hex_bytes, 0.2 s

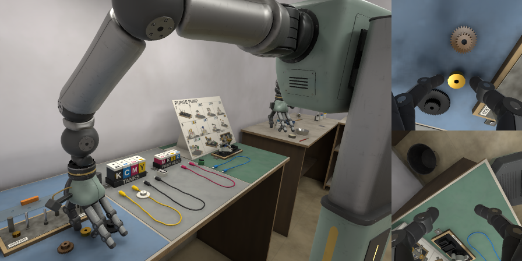R 452 279 1226, -1 100 1, 35 1 -94, 50, tips 0 -35 145, 23 103 129, 0 33 147, -23 101 131. L -247 408 504, 0 100 1, -93 0 37, 35, tips 0 27 145, 23 -101 131, 0 -25 147, -23 -98 134. Base. Camera 427, 2 26 97, 100 -7 0

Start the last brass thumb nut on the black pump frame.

8008008008008008009A48008008008008008008008008008008008008078037FC800800800CFA8007CD7FF80080D80C800833800800800800800800800
